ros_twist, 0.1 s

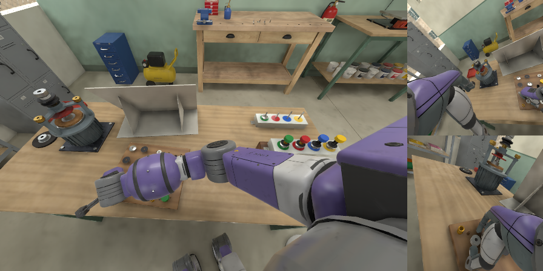R 424 212 14, -4 16 -99, 97 23 0, 19, tips 16 23 106, 17 70 107, 6 44 74, -10 40 66. L 339 382 429, 0 0 -100, -100 0 0, 96, tips 15 12 123, 21 -106 124, 4 -106 125, -12 -107 122. Base. Head -24 53. Camera 146 -30 567, 55 -25 -80, -41 -91 0

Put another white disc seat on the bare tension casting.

right_twist: {linear: {x: 0.000, y: 0.005, z: -0.006}, angular: {x: 0.00, y: 0.00, z: 0.00}}
right_gripper: {position: 0.017}
right_thumb: {thumb_x: 0.000, thumb_y: 0.000, thumb_z: 0.000}
right_index: {index_x: -0.001, index_y: -0.016, index_z: -0.007}
right_middle: {middle_x: 0.000, middle_y: -0.010, middle_z: -0.007}
right_ring: {ring_x: 0.000, ring_y: 0.010, ring_z: -0.007}
left_twist: {linear: {x: 0.000, y: 0.000, z: 0.000}, angular: {x: 0.00, y: 0.00, z: 0.00}}
left_gripper: {position: 0.096}
left_thumb: {thumb_x: 0.000, thumb_y: 0.000, thumb_z: 0.000}
left_index: {index_x: 0.000, index_y: 0.000, index_z: 0.000}
left_middle: {middle_x: 0.000, middle_y: 0.000, middle_z: 0.000}
left_ring: {ring_x: 0.000, ring_y: 0.000, ring_z: 0.000}
cmd_vel: {linear: {x: 0.000, y: 0.000}, angular: {z: 0.00}}
head: {pan: 0.00, tilt: 0.00}
